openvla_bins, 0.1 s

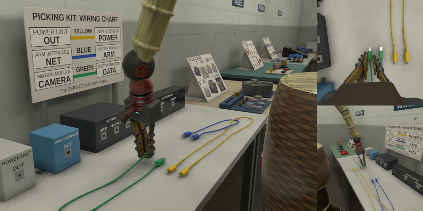R -36 135 908, 6 85 52, 83 25 -50, 13. Base. Camera 405, 1 -97 -25

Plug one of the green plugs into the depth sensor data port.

129 125 130 130 125 126 1 128 128 128
